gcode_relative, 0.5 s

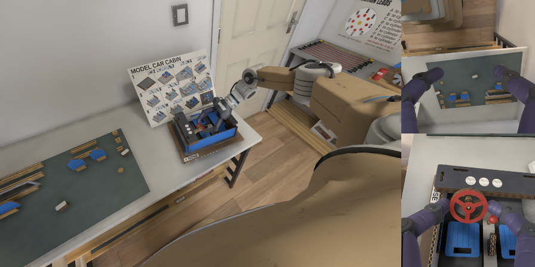R 465 -285 124, 13 77 -62, 99 -11 7, 41, tips 0 -29 146, 0 29 146. L 179 296 503, 0 1 -100, 4 100 1, 60, tips 0 39 146, 0 -38 146. Base. Head -31 52. Camera 80 -41 649, 53 -32 -78, -52 -85 0

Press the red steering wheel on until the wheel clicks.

T1 G91 G1 X0.0 Y0.0 Z0.0 A0.0 B0.0 C0.0 S59.8
T1 M100 (thumb) 0.0 -10.8 0.2
T1 M100 (index) 0.0 10.4 0.3
T2 G91 G1 X0.3 Y0.3 Z-0.1 A0.0 B0.0 C0.0 S60.2
